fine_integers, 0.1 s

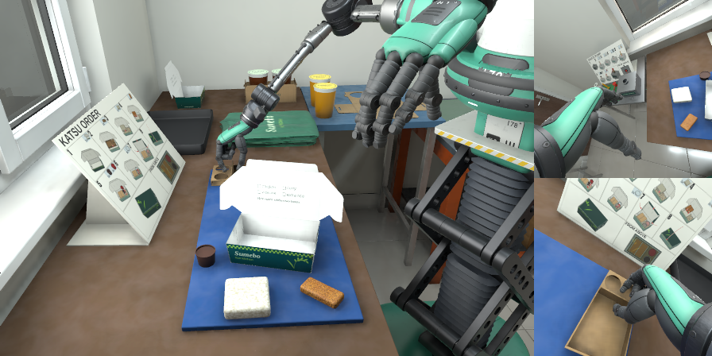R 434 -515 44, 8 14 -99, 88 -48 0, 14, tips 15 26 124, 16 67 125, 6 43 74, -10 40 66, -21 39 59. L 501 124 398, 0 0 -100, -100 0 0, 96, tips 15 12 123, 21 -106 124, 4 -106 125, -13 -107 122, -28 -104 102. Base. Camera 861 429 568, -44 -76 -48, -86 51 -3
43379,-51482,4436,-26228,-15609,-2166,1390,1514,2637,12434,1554,6705,12511,623,4349,7406,-959,4019,6565,-2146,3920,5929,50074,12413,39765,22203,-22193,-20,9600,1511,1200,12309,2106,-10568,12422,400,-10622,12529,-1251,-10689,12155,-2811,-10444,10218,0,0,0

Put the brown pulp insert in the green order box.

43380,-51493,4442,-26231,-15608,-2161,917,1514,3137,12434,1554,6455,12510,606,4349,7364,-959,4019,6575,-2131,3921,5936,50081,12392,39761,22203,-22192,-22,9600,1511,1201,12308,2106,-10568,12423,400,-10622,12529,-1251,-10689,12155,-2811,-10444,10218,1,3,0
